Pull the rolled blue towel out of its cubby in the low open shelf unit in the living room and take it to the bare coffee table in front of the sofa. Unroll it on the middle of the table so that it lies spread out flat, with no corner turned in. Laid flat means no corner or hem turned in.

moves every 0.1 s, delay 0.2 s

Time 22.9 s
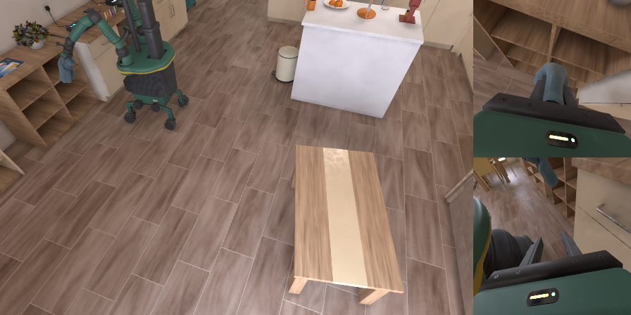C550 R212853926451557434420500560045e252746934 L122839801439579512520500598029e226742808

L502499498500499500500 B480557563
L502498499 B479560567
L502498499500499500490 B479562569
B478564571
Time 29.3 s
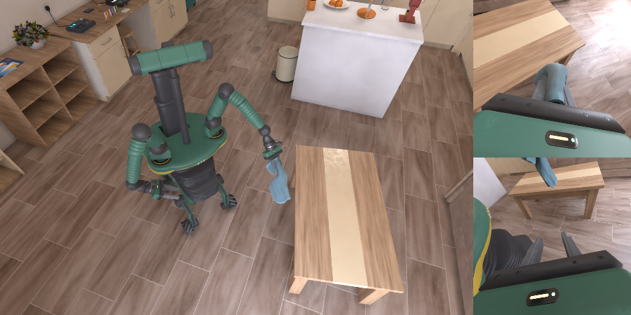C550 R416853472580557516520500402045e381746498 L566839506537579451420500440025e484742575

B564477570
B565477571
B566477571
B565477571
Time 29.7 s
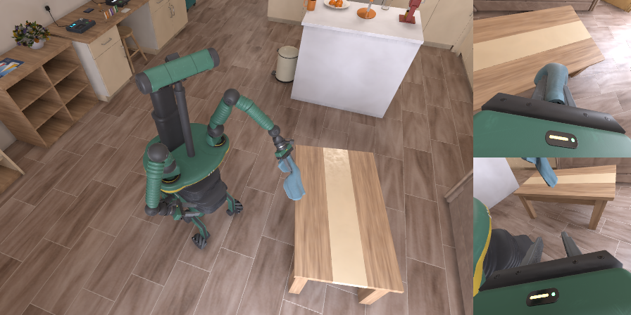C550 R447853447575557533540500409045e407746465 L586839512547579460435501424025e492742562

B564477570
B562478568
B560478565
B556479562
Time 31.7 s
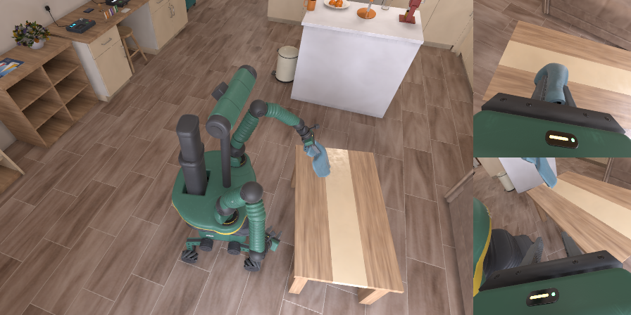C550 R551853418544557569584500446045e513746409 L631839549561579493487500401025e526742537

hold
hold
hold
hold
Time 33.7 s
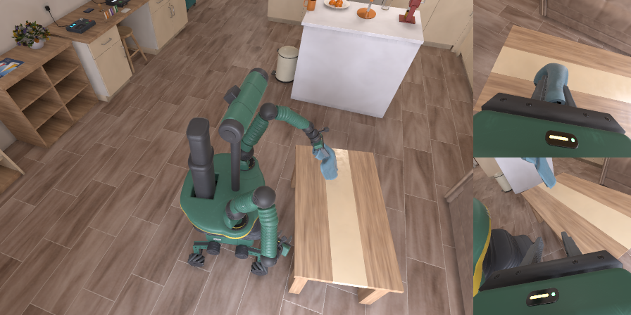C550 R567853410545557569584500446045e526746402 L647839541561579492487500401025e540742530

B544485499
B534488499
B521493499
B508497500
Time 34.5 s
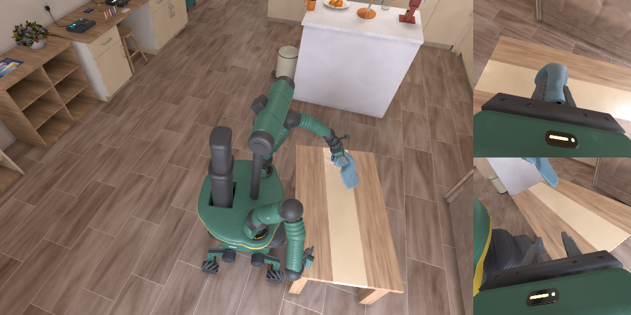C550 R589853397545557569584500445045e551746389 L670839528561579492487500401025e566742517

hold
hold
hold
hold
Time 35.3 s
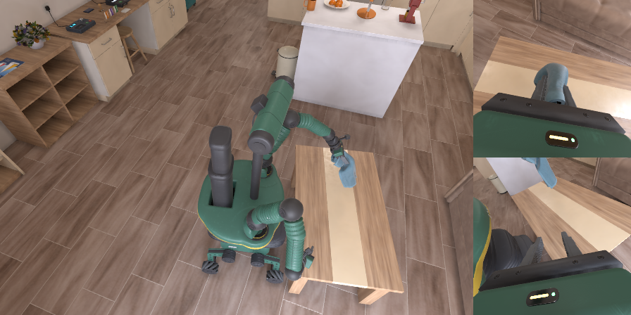C550 R590853397545557569584500445045e551746389 L671839526561579492484502401025e566742517

L507500482511513499500
L508500480511515499500
L508499479511516499500
L508500479511516499500
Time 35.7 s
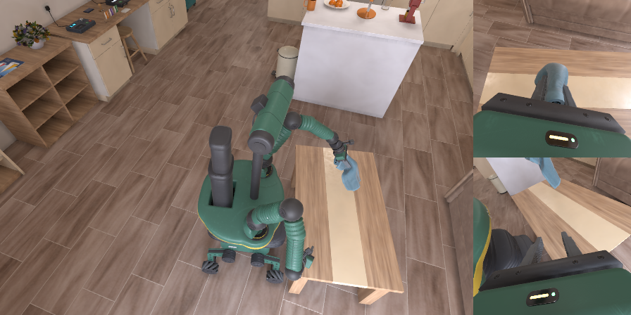C550 R590853397545557569584500445045e551746389 L674840520560580492469514406025e568743514

L508499480511516499500
L508500480511516499500
L508500480511516499500
L508500480511516499500
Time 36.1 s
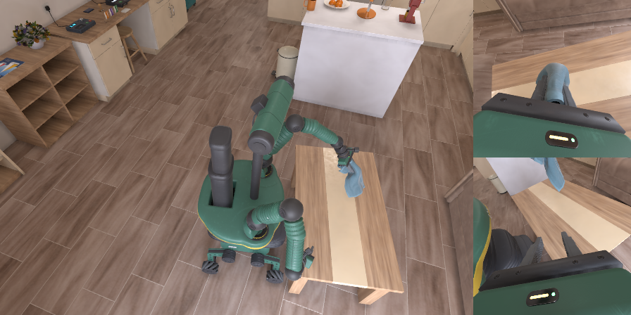C550 R590853397545557569584500445045e551746389 L678841510558581491449528419025e571744511

L508499480511516499500
L508499480511516499500
L508500480511516499500
L508500480511516499500
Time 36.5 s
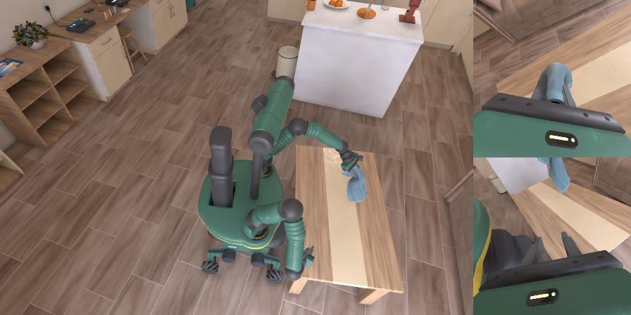C550 R590853397545557569584500445045e551746389 L682841502557582491433540438025e575746507

L508501481511515499500
L508502482511515498500
L508504483510515498500
L508505484510516497500
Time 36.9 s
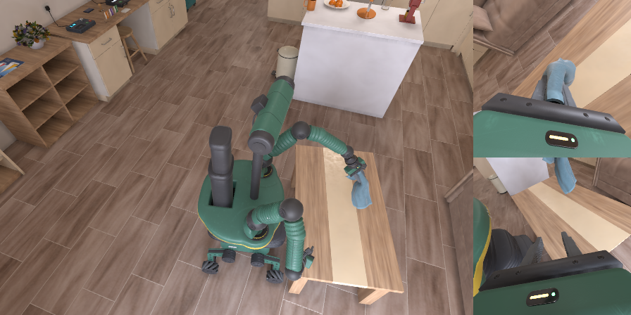C550 R590853397545557569584500445045e551746389 L686842493556583492422549461025e578748503

L508506486511516497500
L508506486511515497500
L508507485510515497500
L508506485510515496500
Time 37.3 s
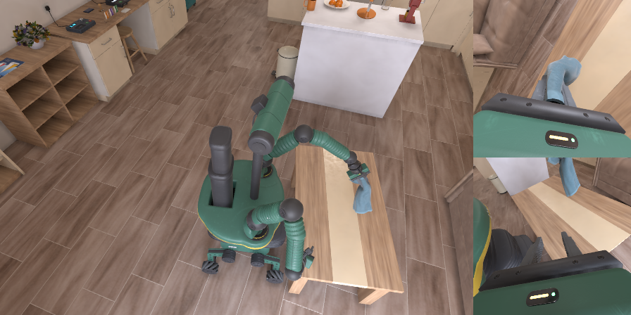C550 R590853397545557569584500445045e551746389 L690846486557582492418556487025e582752500

L508506486510515497500
L507505486510514497500
L504503491506509498500
L501499498502504499500
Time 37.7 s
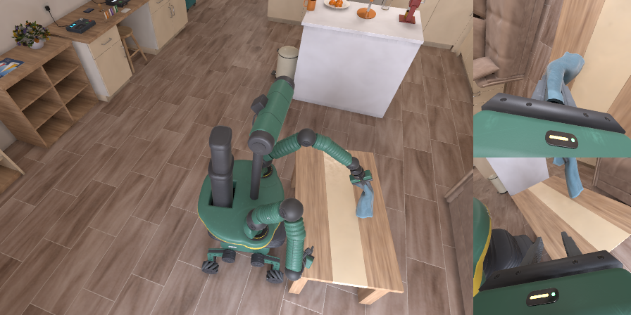C550 R590853397545557569584500445045e551746389 L693849480558581492420559513025e586755497

hold
L499498501
hold
hold
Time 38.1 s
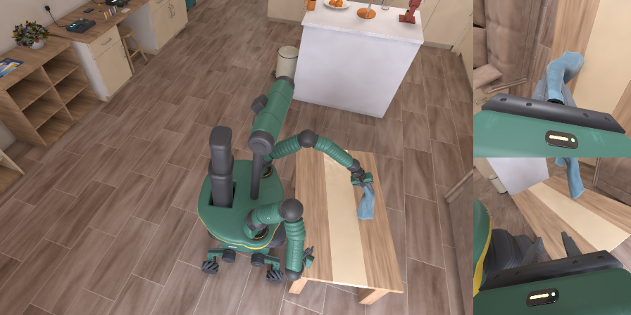C550 R590853397545557569584500445045e551746389 L694850478559580492422559519025e587756496

L499498501e499501493
Le498502486
Le497503483
Le497504483
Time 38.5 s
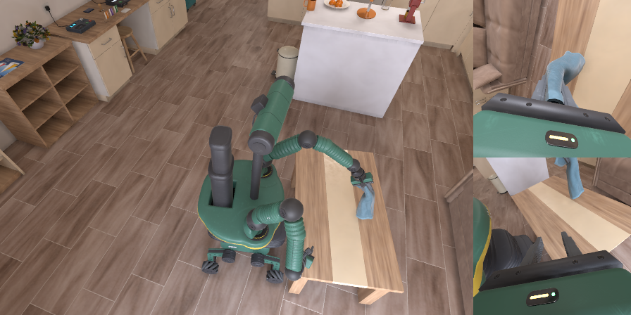C550 R590853397545557569584500445045e551746389 L694850478559581492422559519025e587756495

L499498501e497505483
Le497505482
Le498506481
L500498500502501499500e498508480
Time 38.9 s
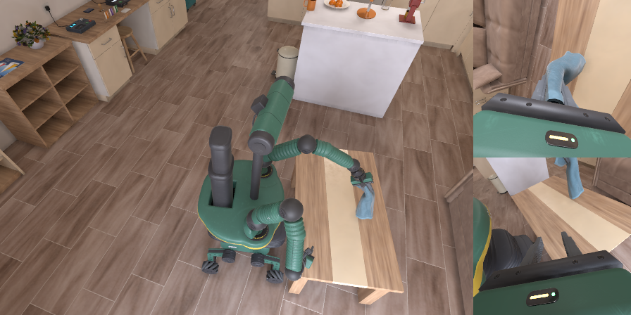C550 R590853397545557569584500445045e551746389 L694850478559581491422559519025e585758488

L503501495505505498500e501510484
L506504489508511498500e505510491
L508506487510515497500
L508506486511516497500
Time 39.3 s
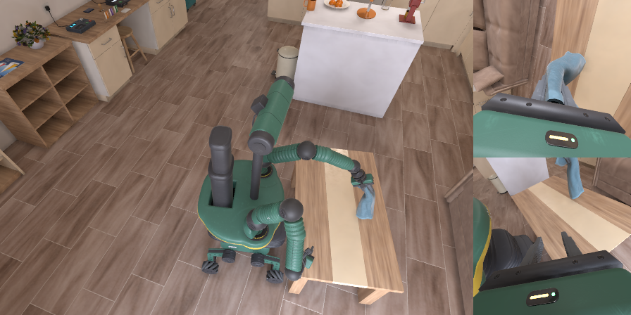C550 R590853397545557569584500445045e551746389 L695851476559580492423559525025e584761480

L506507486511515497500
L502508486510515496500
L494512487510515495500
L486515488511514495500
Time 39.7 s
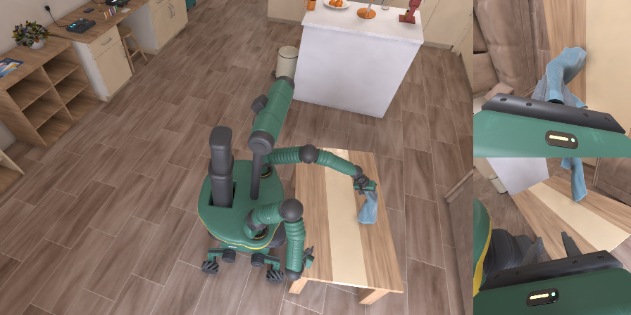C550 R590853397545557569584500445045e551746389 L698855470560579492434556550024e587765478

L479519489511514495500
L475521490511514495500
L473522491511514495490
L472522490512514495500
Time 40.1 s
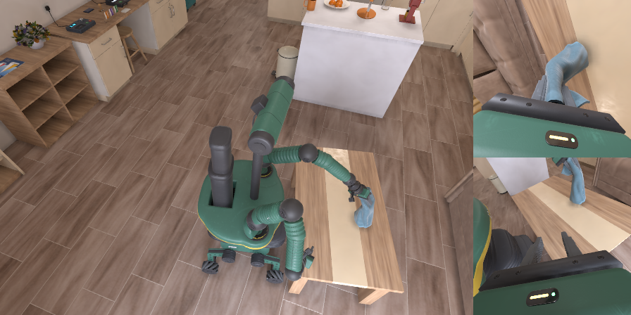C550 R590853397545557569584500445045e551746389 L692863465564576491450551570024e586764479

L472522490512514494500
L473522490511514494500
L475522491511513494500
L476522492512513493500
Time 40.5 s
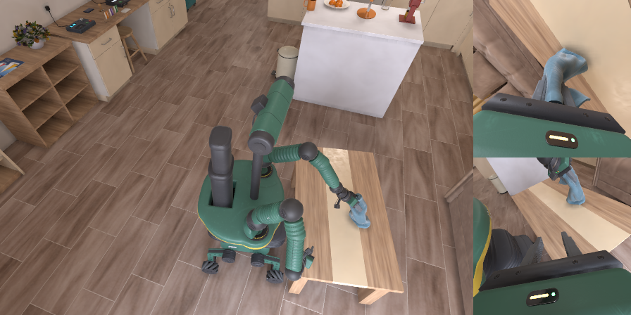C550 R590853397545557569584500445045e551746389 L680873460569572490469541586024e586762480

L477522493513513492500e504515486
L478522494512512491500e509517490
L480521494511511492500e511520491
L481521494511510492500e510522489
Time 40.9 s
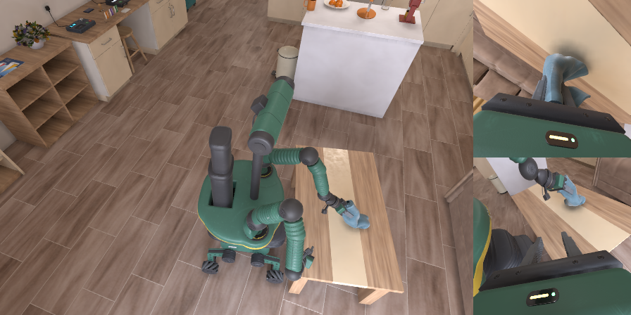C550 R590853397545557569584500445045e551746389 L670883456575566489489527596024e588767476

L482520494511510492500e509524488
L483519495510509493500e510524491
L485518496509508494500e510524493
L486517496509507494500e509524493
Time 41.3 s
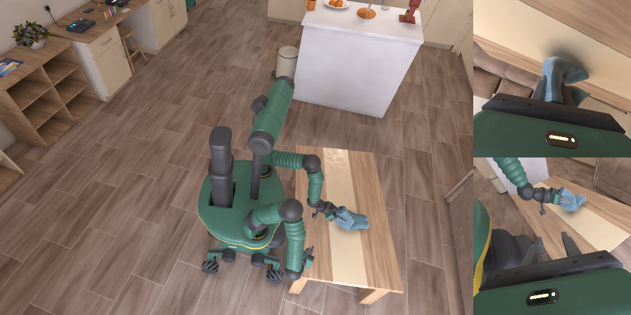C550 R590853397545557569584500445045e551746389 L662893453580559488505513599023e592776472

L489513496507505495500e507520495
L492509498505504497500e505515497
L496504500e503507499
Le501503500
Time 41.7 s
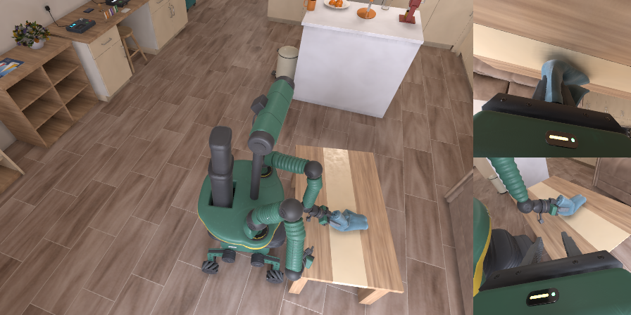C550 R590853397545557569584500445045e551746389 L657900452584554488514501599023e596785469

hold
hold
hold
L500498500501500499540
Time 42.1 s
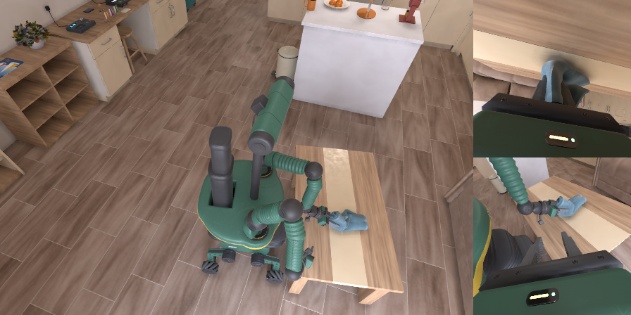C550 R590853397545557569584500445045e551746389 L657901451584553487515500599023e597787469

L500497500501500499540
L497493501501501500540
L495487503501503502540
L491478505500505503540
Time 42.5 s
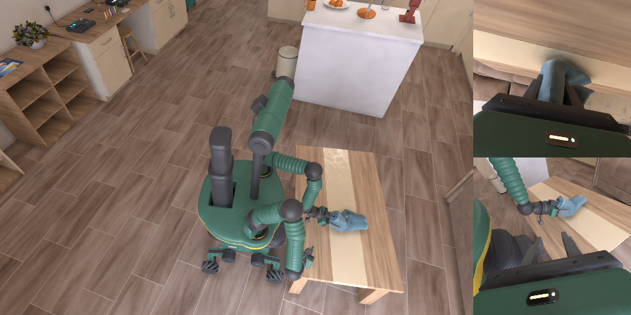C550 R590853397545557569584500445045e551746389 L656901451584553488515500599052e596787469

L488470505500506504534
L487468506501508504500
L487471507502509504500
L489480510502511505493
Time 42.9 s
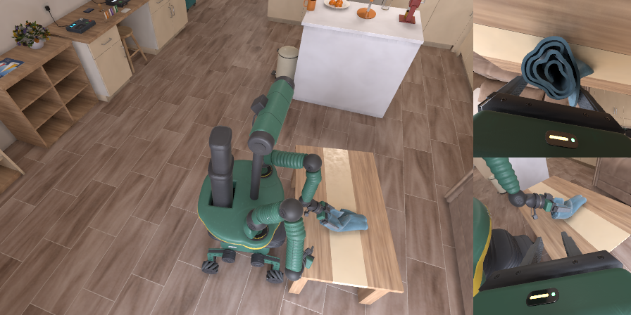C550 R590853397545557569584500445045e551746389 L652891453580557482522500597108e594776473

L491489512502514505482
L492497514502516505500
L493501515502516504487
L493503515502517504500
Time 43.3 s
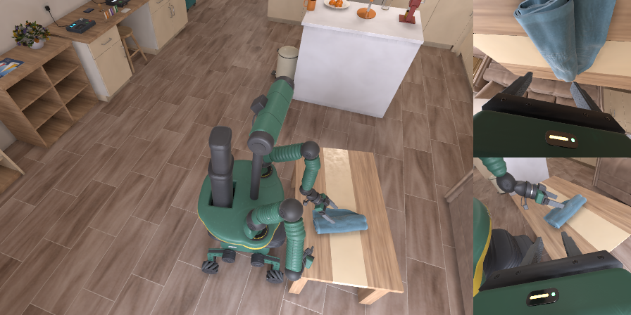C550 R590853397545557569584500445045e551746389 L648884457572563470540499592090e590764484

L493504515502518504490
L493503516503517505500
L493503516503517505490
L492503515502518504500
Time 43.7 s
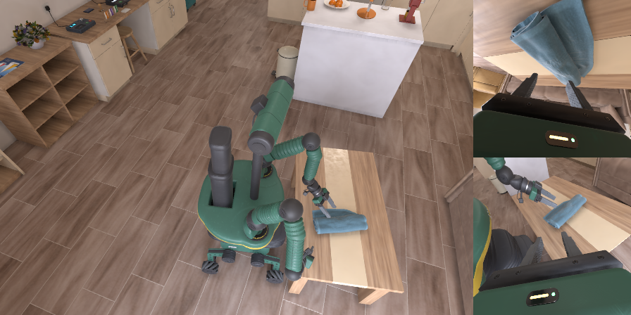C550 R590853397545557569584500445045e551746389 L645886464558568456562498579069e593762497

L492503515502517504490
L492503515502516504500
L493503515502516504497
L494502511502512503500
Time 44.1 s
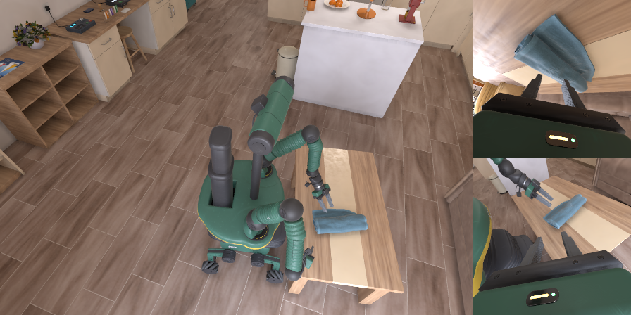C550 R590853397545557569584500445045e551746389 L642887470541574446579500561049e594761510

L496501508501508502500
hold
hold
hold
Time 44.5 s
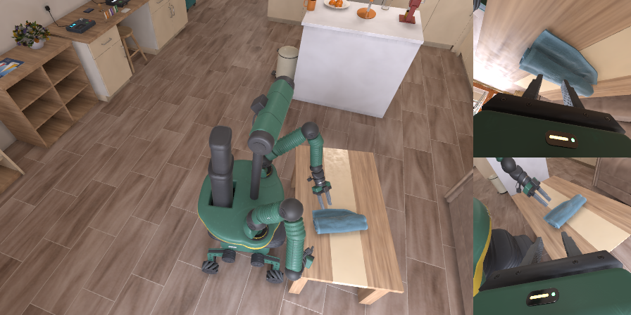C550 R590853397545557569584500445045e551746389 L640889475530576443588502548046e595762517

R500500500 L499498500
R501503499499499503500
R505510497498497507500
R511519495496495512500 L499499500
R518526493493495516500e523511501
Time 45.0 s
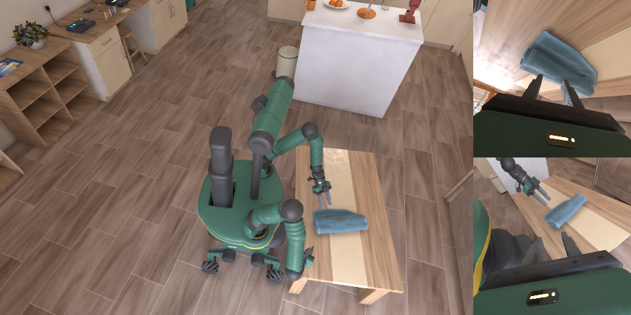C550 R590854397543558569584501446045e552746389 L640889475530576442588502548046e595762517

R528531492489495517500e526513503
R540535493486496517500e532517507
R554537498483497516500e536521512
R569536507482500512500e537524518
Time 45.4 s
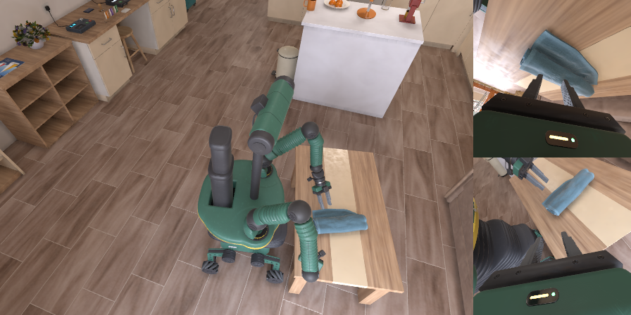C550 R598865394524572565586515452045e562751389 L640889475530576442588502548046e595762517

R583532521481503506500e537527523
R593527538483505500500e535528529 L499498501500501500500
R597520556486508494500e532529533
R594513572491510490500e528529535 L500499500500500500500
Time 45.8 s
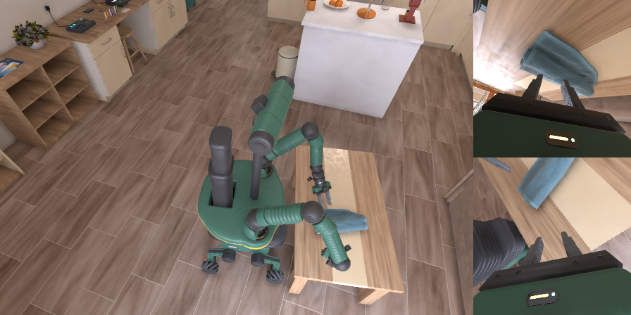C550 R627881397507589546583520449045e578762396 L640889475530576443588502548046e595762517

R586505583496512487500e523529536
R575498589501512486500e517527535
R561493587505512486500e513525532
R546489578507511488500e509521527
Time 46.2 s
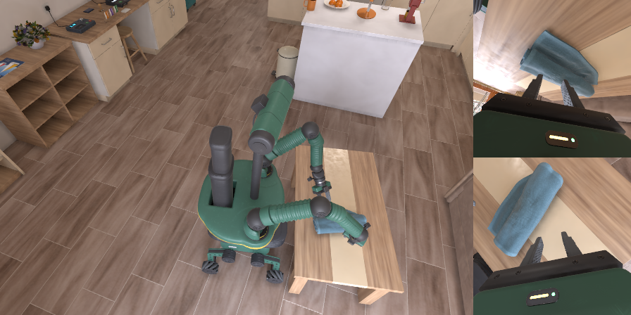C550 R666888425521593531577504436045e591776410 L640889475529576443588502547046e595762517

R533489565508509490500e506518521
R522490548507506493500e504514515
R512492528505504495500
R504495510
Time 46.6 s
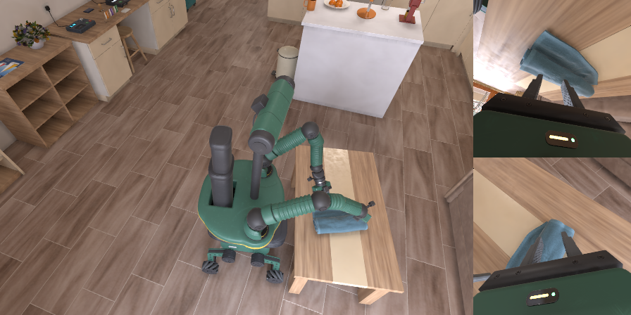C550 R688885459539585534567499425045e595785423 L640889475529576442588502547046e595762517

R500497502501500499500
hold
hold
hold
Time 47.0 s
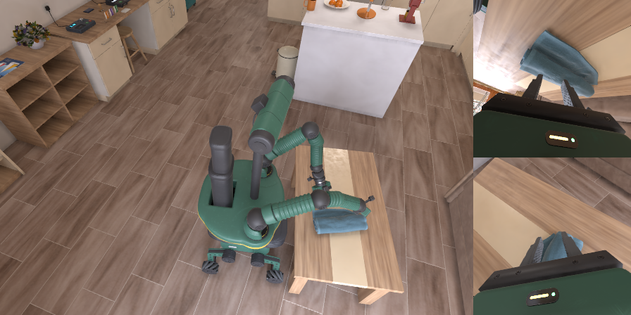C550 R691884466544582536564500423045e596787425 L640889475529576442588502547046e595762517

hold
hold
R499498499
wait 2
R499502500 L499500495
R499508501500499500500 L498503488
R500516502 L497506479
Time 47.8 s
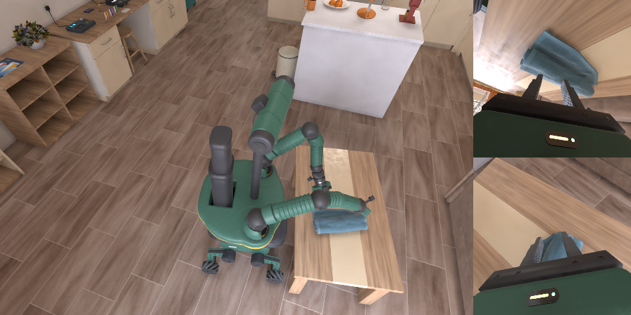C550 R691884466544582537564500423045e596787425 L640889475529576442588502547046e595762517

R501523502501498499500 L497509473
R500524502501498499500 L497512472
R500523501 L497514475501500500500
R500521501500499500500 L498517484
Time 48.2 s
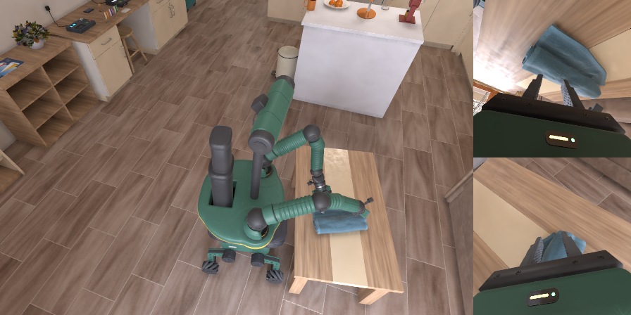C550 R691891467543582538566500425045e598792425 L639892467529576442588502547046e598765513

R500520500 L499520492
R499518500 L499521497
R499516500 L499519499
R499512500 L499514499
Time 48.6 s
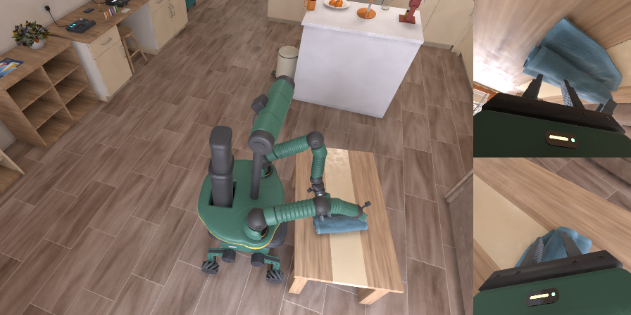C550 R691901468543582539567500426045e600801425 L639900459529577443588502547046e602771507

R499507499 L499509500
R499503499 L499504500
hold
hold
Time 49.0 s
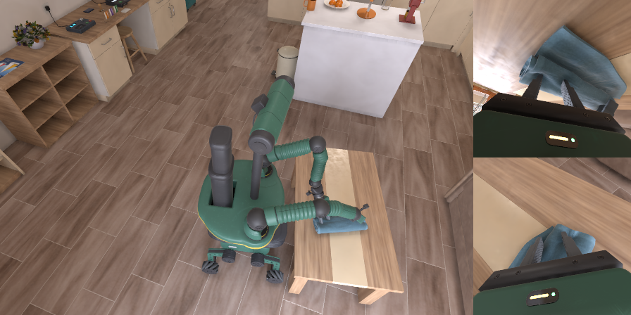C550 R691907468543582539567500426045e600806424 L639907459529577443588502547046e606778506

hold
R499499500500500500460 L500499500500500501460
R499499500500500500490 L500499500500500500490
R499499500500500500490 L499499500500500500490
R499499500500500500490 L499499500500500500490
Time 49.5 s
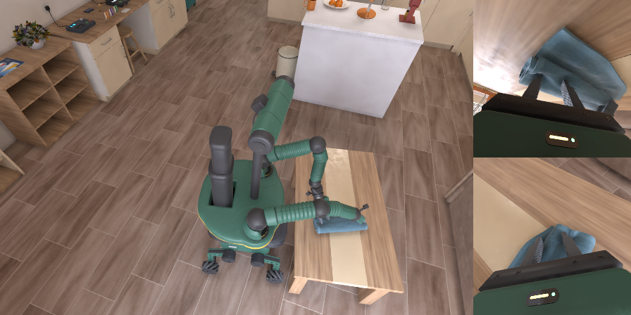C550 R691907468543582539567500425042e600806424 L639907459529577443588502547044e606778506

R500499500500500500490 L500499500500500500490
R499499500500500500490 L500499500500500500490
R499499500500500500490 L500499499500500500490
R500499500500500500490 L500499499501500500490
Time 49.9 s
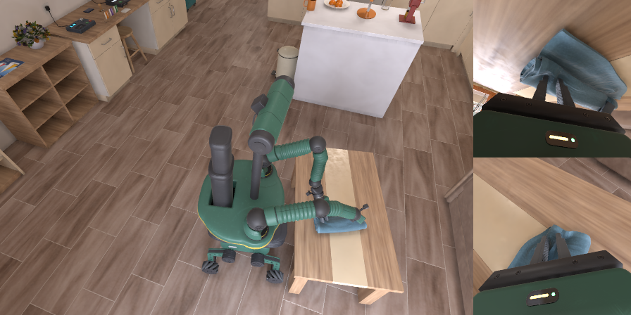C550 R691907468543582538567500425022e600806425 L639907459529577442588503547022e606778506

R500499500500500500493
R499499500500500500494 L499499500500500499494
R499499500501500500495 L499499500500500499494
R500499500501500500495 L499500500500500500500
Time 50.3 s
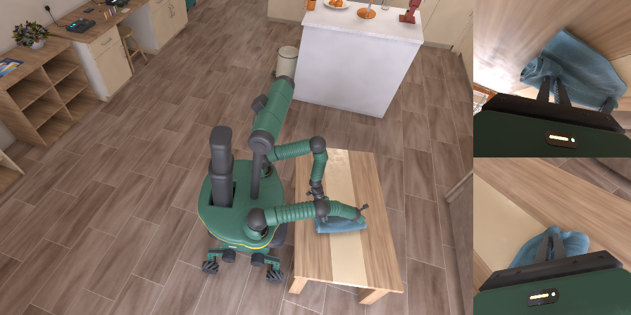C550 R691907468543582538567500426009e600806425 L639907459529577443588502547012e606778506

hold
hold
hold
hold
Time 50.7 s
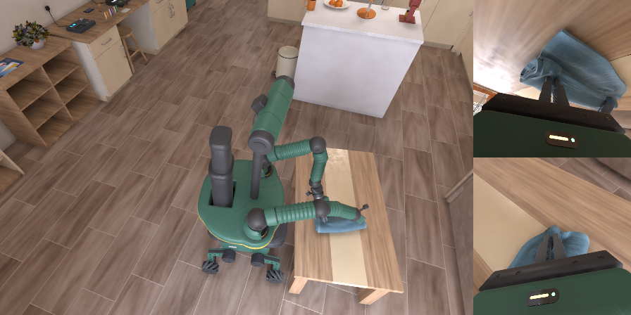C550 R691907468543582539567500426009e600806424 L639907459529577443588502547007e606778506

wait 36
R500493500 L499493500
R500486501 L499485501
R499475502 L499475502
R499467504 L499467502
R499461504 L499462503
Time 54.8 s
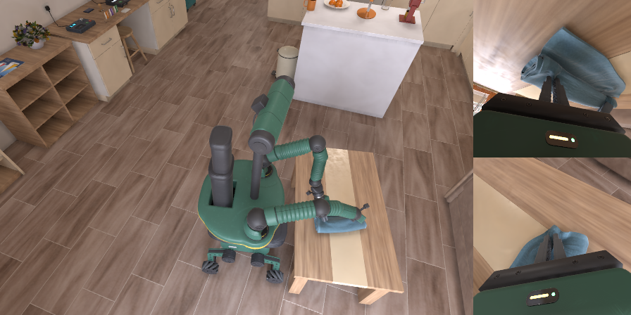C550 R691905468543582539567500426009e600804424 L639904460529577443588502548007e605775506

R499460502 L499462502
R500465495 L499467495
R500473488 L499475487
R501484476 L500486476
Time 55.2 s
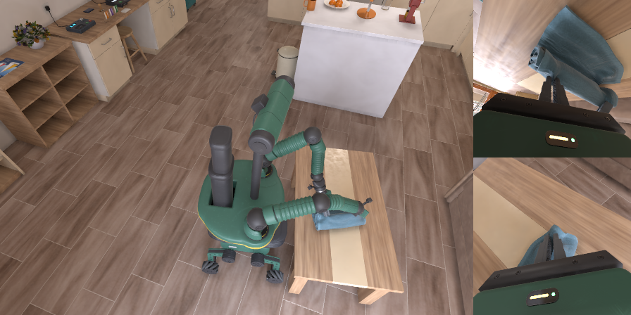C550 R691890469543582539567500425008e597793426 L639890461529577443588502548006e596763510

R501493467 L500495467
R501500462 L500500461
R501504461 L500504461
R500508462 L500509462
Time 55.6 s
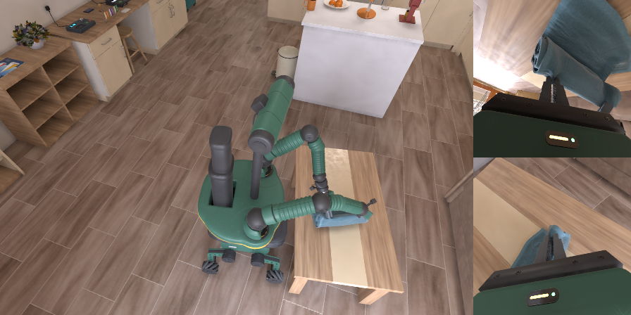C550 R691883460543582539567500425008e596787420 L639883452529577443588502548006e592759507

R500512464 L500513463
R501516464 L500516464
R501517465 L500518466
R500517467 L499518467
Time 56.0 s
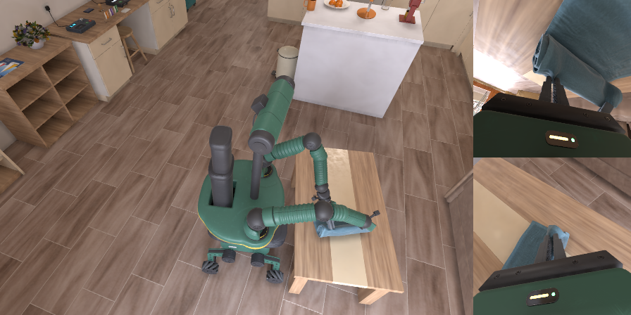C550 R692887444543582539567500426008e597789410 L640887435529577443588502547006e595764496

R500515470 L499516469
R500511477 L500512477
R501506485499500500537 L500508486500500500539
R500502493 L499503493
